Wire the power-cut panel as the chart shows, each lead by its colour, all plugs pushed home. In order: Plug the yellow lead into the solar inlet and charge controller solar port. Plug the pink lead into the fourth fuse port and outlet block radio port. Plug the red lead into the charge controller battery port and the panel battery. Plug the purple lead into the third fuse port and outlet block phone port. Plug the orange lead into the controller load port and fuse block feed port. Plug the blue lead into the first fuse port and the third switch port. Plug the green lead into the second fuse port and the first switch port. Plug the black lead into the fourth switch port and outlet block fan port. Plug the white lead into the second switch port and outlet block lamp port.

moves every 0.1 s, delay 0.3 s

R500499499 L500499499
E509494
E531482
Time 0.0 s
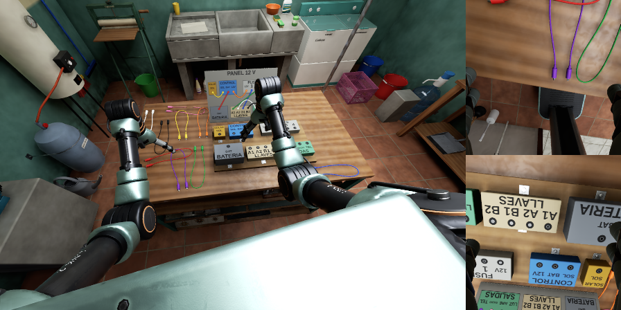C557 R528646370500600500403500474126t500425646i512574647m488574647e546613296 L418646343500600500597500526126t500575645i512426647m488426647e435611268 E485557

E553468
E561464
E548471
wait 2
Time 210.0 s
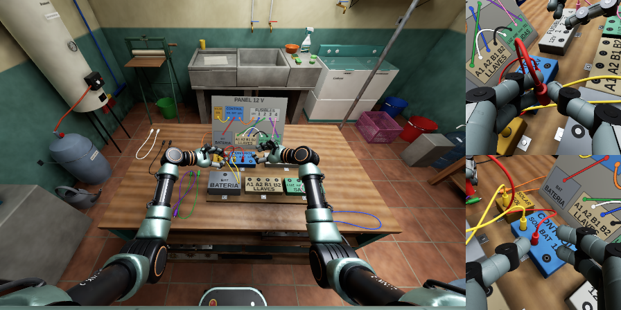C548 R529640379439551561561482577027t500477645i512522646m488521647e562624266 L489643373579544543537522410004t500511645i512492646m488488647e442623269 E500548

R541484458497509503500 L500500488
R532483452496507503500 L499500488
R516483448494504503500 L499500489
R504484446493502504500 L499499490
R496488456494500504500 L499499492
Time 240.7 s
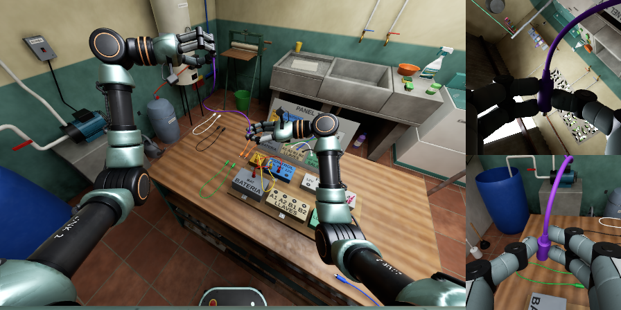C548 R515594364411535528532505595006t500487645i512510646m488511647e567616279 L485543371596509526477580556008t500514629i512489630m488490630e429594299 E500548

R496449501498501499500 L488562495466495493500
R494449499 L492561493465495493500
R493450498499501499500 L495558491465495492500
R490449497 L499558491464495492500
R488450496 L502555491464495492500
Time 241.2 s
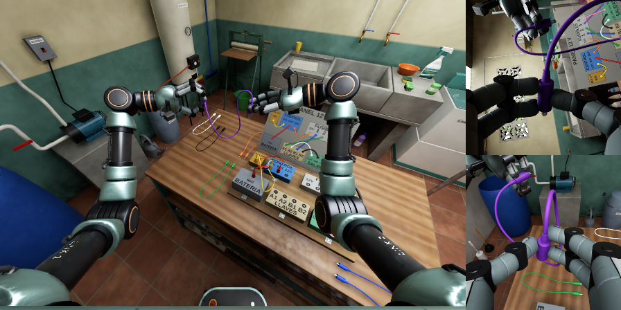C548 R514568365412538528533507594006t500487645i512510646m488511647e566603293 L477576370595513528486599499008t500514629i512489630m488490630e423610285 E500548

R486452495500501499500 L505553491465495491500t500488493i500510494
R484453493 L508552490465495491500
R481454491500500499500 L511550489465495492500
R481456490500500499500 L513547489466495492500
R484464490 L512537490472496493500
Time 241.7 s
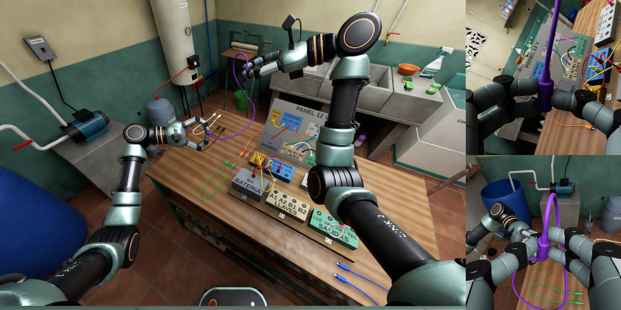C548 R507542364413540529534507594006t500487645i512510646m488511647e558586304 L479607365595516527505577437008t500514629i512489630m488490630e425620273 E500548

R488475492 L510526492480497495500
R494487495500500500500 L506512496490499498500
L503504498
hold
R501500499500500500500
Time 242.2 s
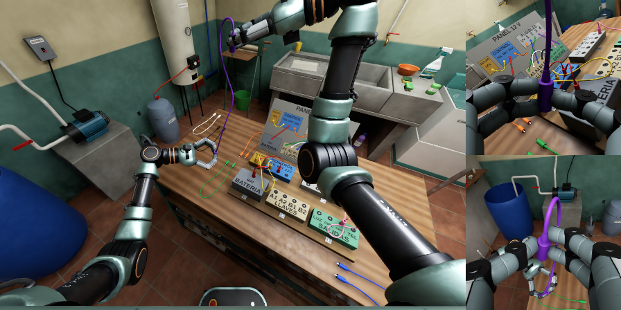C548 R500527360413541529534507594006t500487645i512510646m488511647e552574308 L484624361595517525516543411008t500514629i512489630m488490630e430623268 E500548

hold
hold
L500498499
R501499498
hold
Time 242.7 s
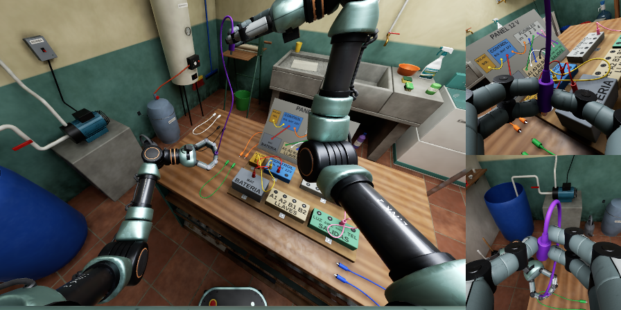C548 R500526360413541529534507594006t500487645i512510646m488511647e551573308 L484624361595518525515542411008t500514629i512489630m488490630e430623267 E500548

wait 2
Lt500492497i500507498m500508497
Lt500503509i500494510m500495509
Lt500529519i500467519m500467519
Lt500551517i500450517m500451517
Lt500552508i500445507m500445508
Lt500536499i500462499m500461499
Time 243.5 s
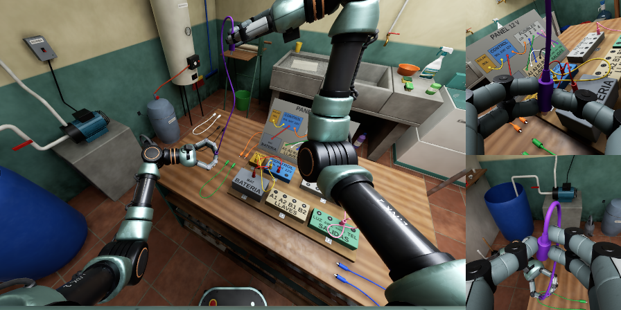C548 R500526360413541529534507594006t500487645i512510646m488511647e551574308 L484624362595518525515542411012t500516634i512486635m488487635e430623268 E500548

Lt500517496
Li500493498
Lt500504499m500498499
L497499498499499499500t500493500i500507499m500506499
L489500494495498496500t500485500i500512500m500512500
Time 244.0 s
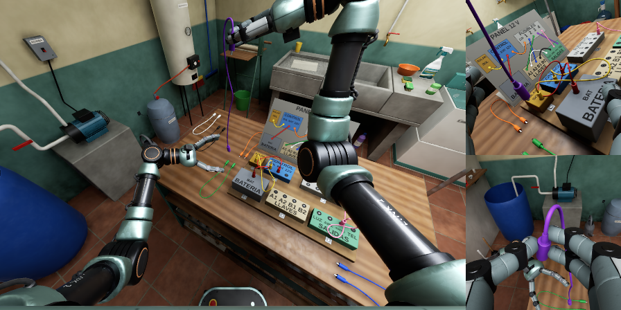C548 R500526360413541529534507594006t500487645i512510646m488511647e551574308 L484624361595518525515542411126t500571647i512427648m488428648e430623268 E500548

L479500490490497493500t500488500
L470500487486496491500t500492499i500511499m500510499
L465499485484496489500t500495499i500511499m500510499
L465498484484496488500t500495500i500511500m500510500
L469497486485496489500t500495500i500512500m500512500
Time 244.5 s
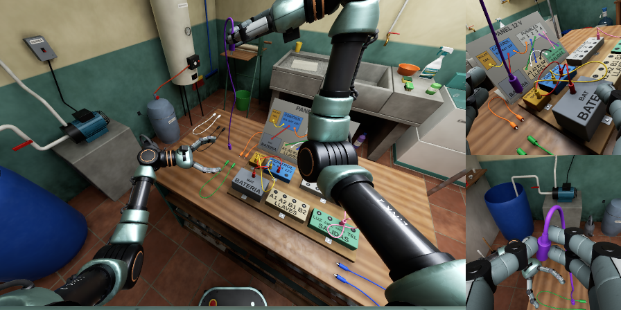C548 R500526360413541529534507594006t500487645i512510646m488511647e551574308 L479624360595515526520534408108t500562646i512437647m488437647e426624265 E500548

L476496489488497491500t500494500i500513500m500512500
L485497492493499494500t500493500i500512500m500512500
L494498495t500492500i500512500m500512500
L499499498499500499500t500492500i500512500m500512500
Lt500491500i500512500m500512500
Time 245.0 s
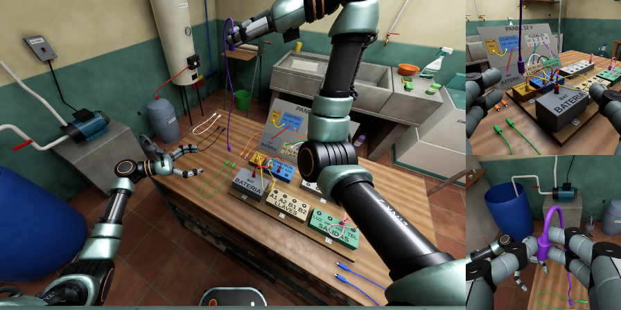C548 R500526360413541529534507594006t500487645i512510646m488511647e551574308 L462623353595504530530502405082t500554646i512455647m488454647e411623255 E500548

Lt500491500i500512500m500512500
Lt500491500i500505500m500511500
Lt500489500i500505500m500505500
L502499499t500488500i500503500m500504500
Lt500488500
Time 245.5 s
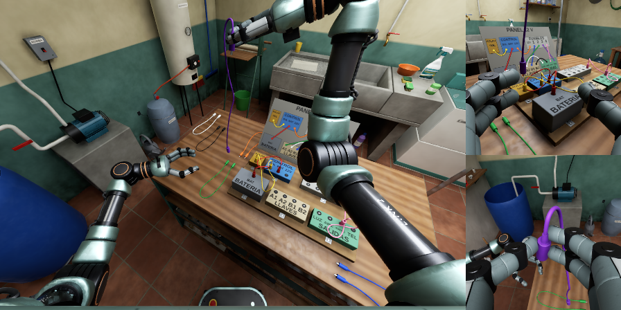C548 R500526360413541529534507594006t500487645i512510646m488511647e551574308 L460623352595503530530500405056t500543646i512470647m488469647e410623255 E500548

Lt500496499i500505499m500505499
Lt500498500i500501500m500501500
Lt500496499i500503499m500503499
Lt500488497i500506498m500507498
Lt500499500i500499500m500499500
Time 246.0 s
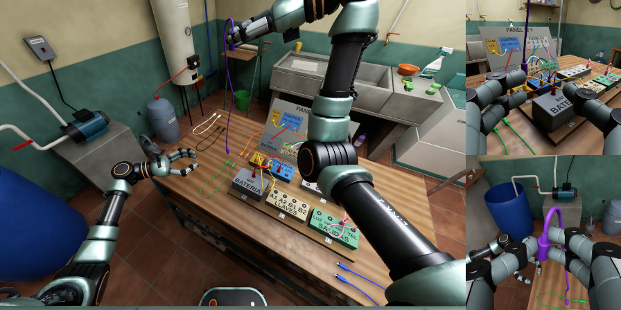C548 R500526360413541529534507594006t500487645i512510646m488511647e551574308 L461623352595503530530500405034t500528645i512476646m488477646e410623255 E500548

Lt500501501i500498501
hold
hold
hold
hold
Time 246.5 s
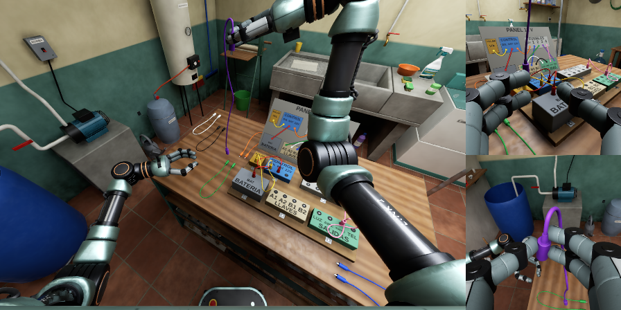C548 R500526360413541529534507594006t500487645i512510646m488511647e551574308 L461623353595503530530500405028t500524645i512478646m488479646e410623255 E500548

hold
hold
hold
hold
hold
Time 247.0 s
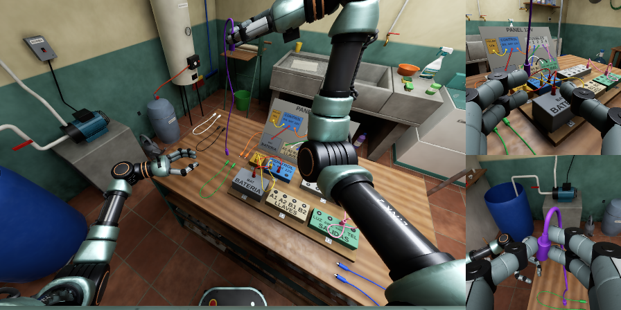C548 R500526360413541529534507594006t500487645i512510646m488511647e551574308 L461623353595503530530500405032t500525646i512477647m488477646e410623255 E500548

hold
hold
hold
hold
hold
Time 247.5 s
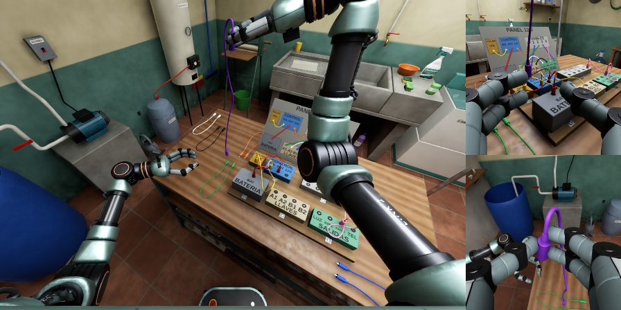C548 R500526360413541529534507594006t500487645i512510646m488511647e551574308 L461623352595503530530500405032t500525646i512477647m488477646e410623255 E500548

hold
hold
hold
hold
hold
L509501505499500504500
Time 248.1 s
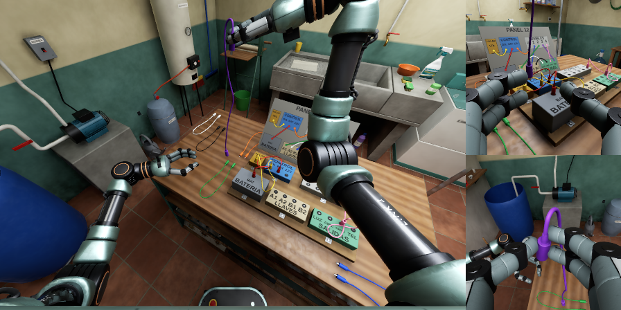C548 R500526360413541529534507594006t500487645i512510646m488511647e551574308 L461623352595503530530500405032t500525646i512477647m488477646e410623255 E500548

L519503512497501508500
L529505520495501511500
L535506525495500513500
L538505525495500513500
L537504521496499511500
L530503514497499507500
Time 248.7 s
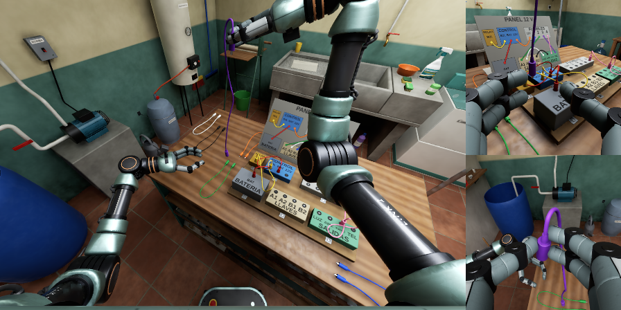C548 R500526360414541529535507594006t500487645i512510646m488511647e551574308 L468625358595513529529499404032t500525646i512477647m488477646e417624261 E500548

L522503508
L510501502500500501500
L503499500
hold
L500499499
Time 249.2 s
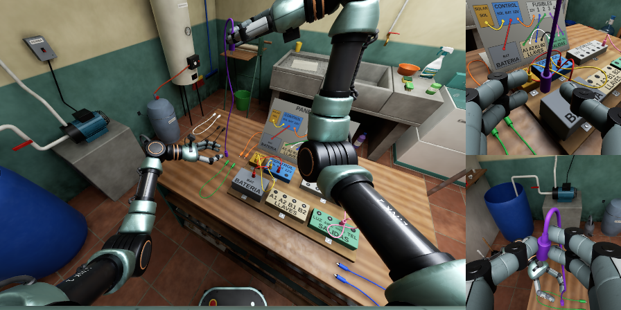C548 R500526360413541529535507594006t500487645i512510646m488511647e551574308 L484629367591529528530497405032t500525646i512477647m488477646e432621272 E500548

hold
hold
hold
hold
hold
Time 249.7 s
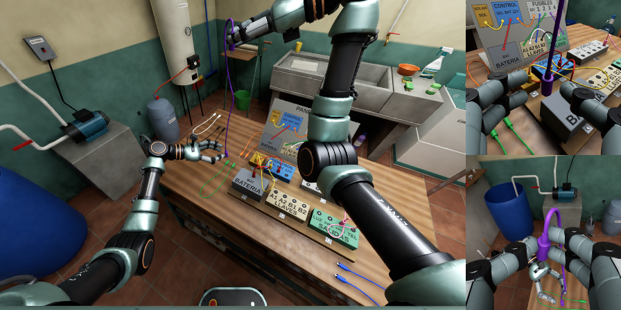C548 R500526360413541529534507594006t500487645i512510646m488511647e551574308 L485629368591530528530498405032t500525646i512477647m488477646e433621272 E500548

hold
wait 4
L511504500t500498500i500501500m500501500
L520507501499500501500t500496499i500502500
L516505500t500496500i500503500m500503500
Lt500495500i500505500m500504500
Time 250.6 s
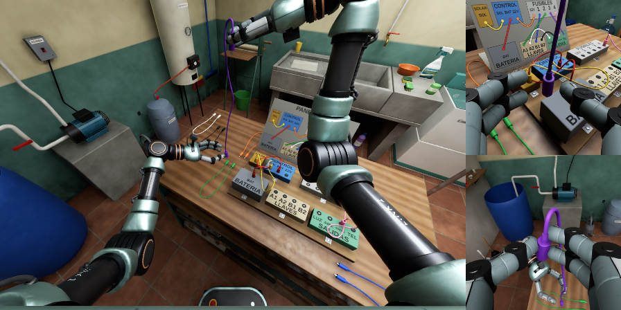C548 R500526360413541529534507594006t500487645i512510646m488511647e551574308 L486629368591530528530498405032t500525646i512477647m488477646e433621272 E500548

Lt500496500i500505500m500504500
Lt500495500i500505500m500504500
L499499499t500495500i500505500m500504500
Lt500495500i500505500m500504500
Lt500495500i500505500m500504500
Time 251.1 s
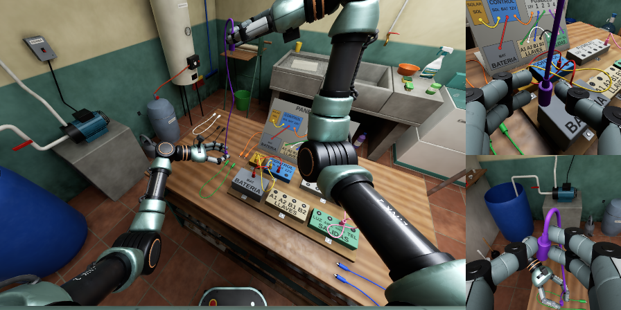C548 R500526360413541529534507594006t500487645i512510646m488511647e551574308 L491631368591531528530497405021t500519645i512482647m488481646e437621272 E500548

Lt500495500i500505500m500504500
Lt500495500i500505500m500504500
Lt500499499i500501499m500501500
Lt500495498i500504498m500503499
Lt500491495i500507496m500506497
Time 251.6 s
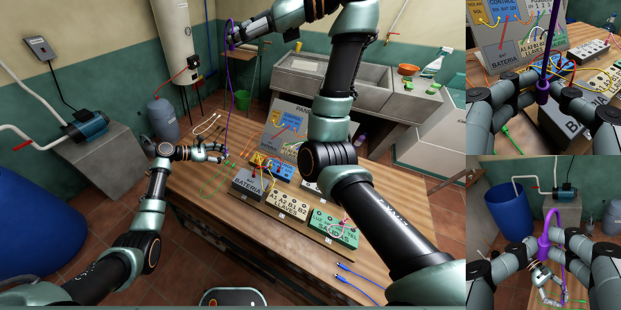C548 R500526360413541529534507594006t500487645i512510646m488511647e551574308 L491631368591531528530497405010t500513646i512487647m488485647e437621272 E500548

Lt500489495i500508497m500508497
hold
Li500508497
hold
hold
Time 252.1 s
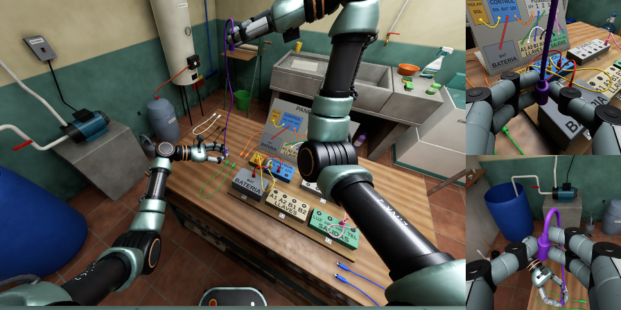C548 R500526360413541529534507594006t500487645i512510646m488511647e551574308 L491631368591531528530497405008t500512645i512488646m488486646e437621272 E500548

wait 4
R506513503 L497494503
R511529508t500515493i500489495m500487494 L494490508t500485493i500512495m500512495
R516545513501500501500t500518491i500487494m500484493 L493485513500499501500t500483492i500514494m500514494
R517552514 L494482515500498502500i500515494
R517559514502501501500i500487494 L496479517500496504500t500483492m500514494
